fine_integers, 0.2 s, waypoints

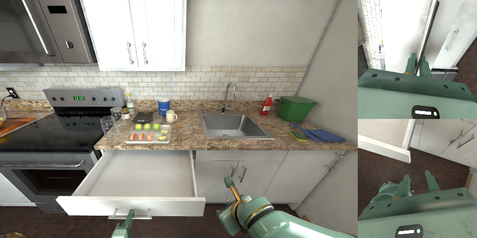R 368 -170 214, 50 6 -87, 45 -87 20, 40. L 423 226 50, 98 0 -21, -21 0 -98, 12. Base. Head 0 28. Camera 136 1 716, 88 0 -47, 0 -100 0
36791,-16991,21420,28633,7724,7880,3991,42279,22558,4976,-13654,13632,-10969,1173,0,0,0,15,4882

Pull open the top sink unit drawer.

36738,-17020,21432,28627,7722,7889,3991,40752,22460,5034,-13641,13648,-10978,834,-9,13,4,19,4902
